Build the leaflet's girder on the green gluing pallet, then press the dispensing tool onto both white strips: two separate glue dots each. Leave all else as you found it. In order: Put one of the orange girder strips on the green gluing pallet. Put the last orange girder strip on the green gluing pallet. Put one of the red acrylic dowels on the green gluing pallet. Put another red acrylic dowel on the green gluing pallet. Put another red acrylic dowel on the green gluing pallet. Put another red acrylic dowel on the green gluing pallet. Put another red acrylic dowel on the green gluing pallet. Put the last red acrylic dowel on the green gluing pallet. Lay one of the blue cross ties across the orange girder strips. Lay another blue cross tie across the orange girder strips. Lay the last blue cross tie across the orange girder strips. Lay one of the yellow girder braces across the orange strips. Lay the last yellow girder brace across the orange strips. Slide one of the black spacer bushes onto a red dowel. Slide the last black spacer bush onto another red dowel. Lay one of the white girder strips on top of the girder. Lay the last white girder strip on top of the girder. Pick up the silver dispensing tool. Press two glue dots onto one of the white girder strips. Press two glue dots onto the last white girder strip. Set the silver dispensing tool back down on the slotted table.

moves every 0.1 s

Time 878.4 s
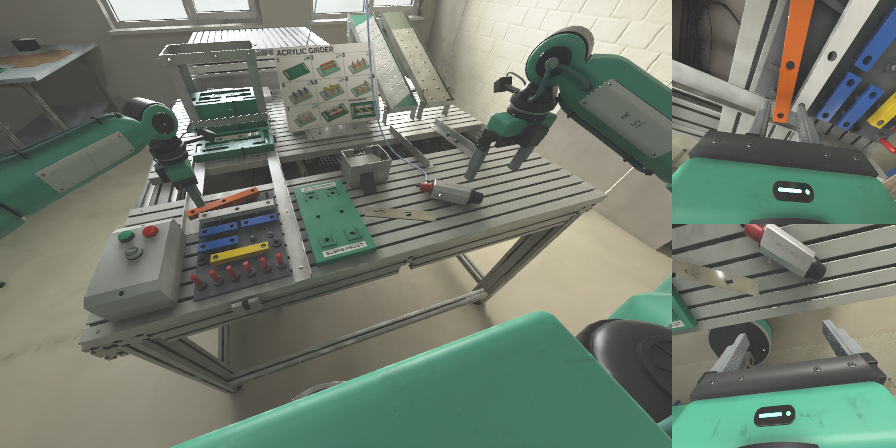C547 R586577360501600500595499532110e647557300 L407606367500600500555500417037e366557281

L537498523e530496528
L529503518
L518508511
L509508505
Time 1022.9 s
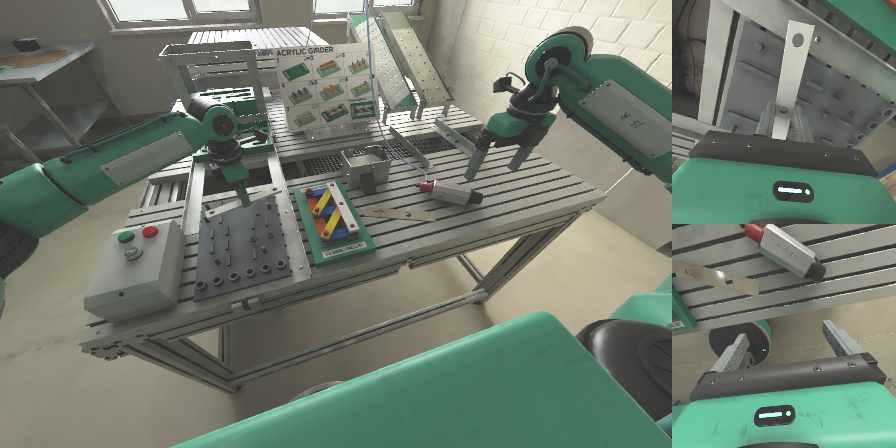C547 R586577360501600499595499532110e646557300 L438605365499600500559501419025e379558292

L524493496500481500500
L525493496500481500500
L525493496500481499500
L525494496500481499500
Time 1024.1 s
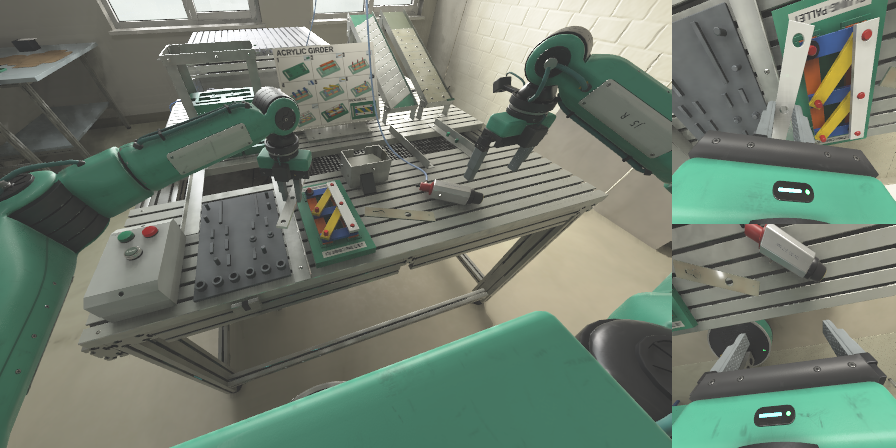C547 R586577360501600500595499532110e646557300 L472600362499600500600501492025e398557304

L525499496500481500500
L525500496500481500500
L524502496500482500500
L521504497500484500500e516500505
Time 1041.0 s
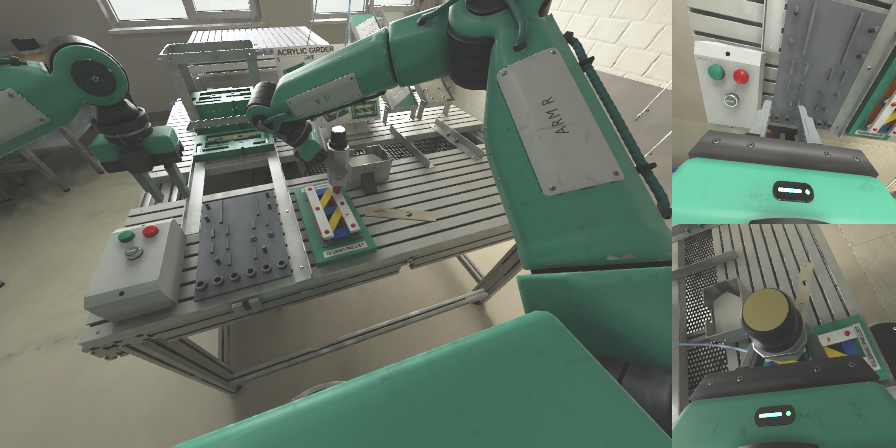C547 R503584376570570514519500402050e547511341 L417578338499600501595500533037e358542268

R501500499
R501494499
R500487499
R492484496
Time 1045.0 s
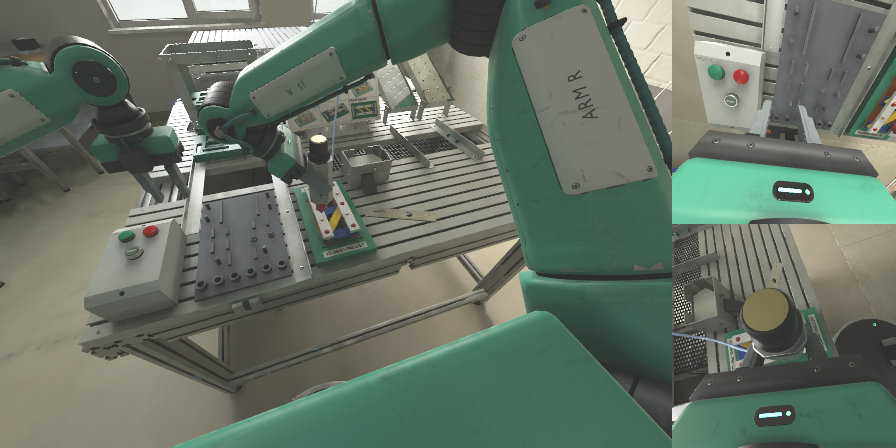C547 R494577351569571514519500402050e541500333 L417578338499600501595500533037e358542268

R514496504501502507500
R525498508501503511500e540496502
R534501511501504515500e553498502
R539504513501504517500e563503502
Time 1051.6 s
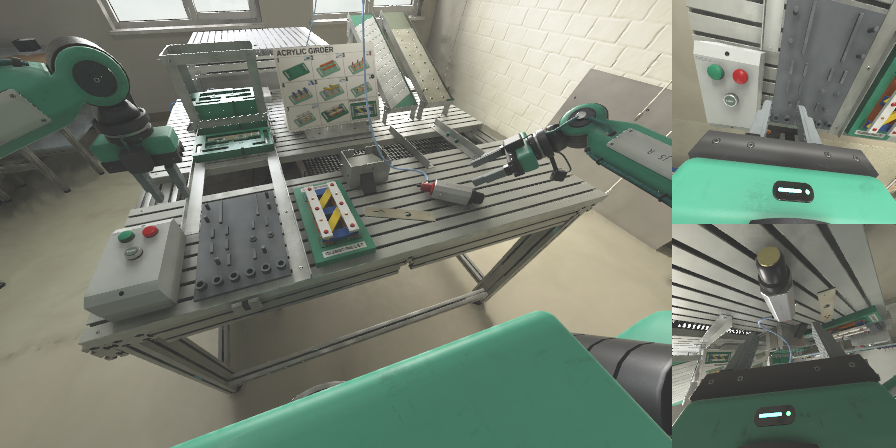C547 R592594385433571523467499406080e654559283 L416578338499600501595501533037e357542268

hold
hold
hold
hold
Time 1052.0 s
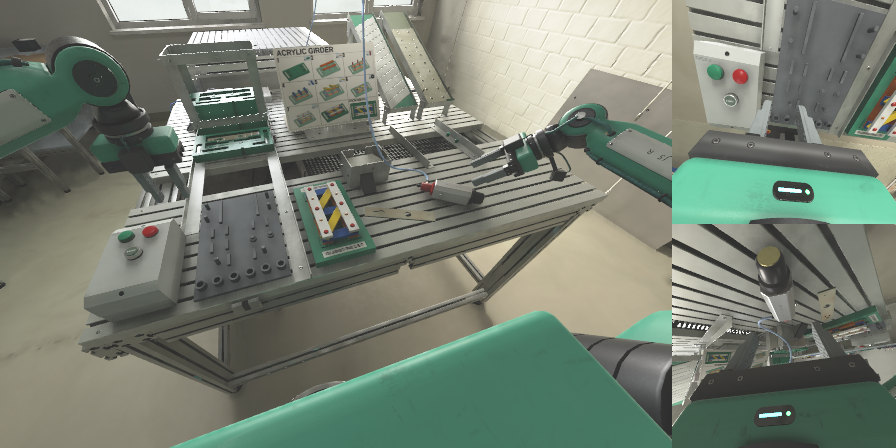C547 R592594385433571523467499406080e654559283 L416578338499600501595501533037e357542268

done
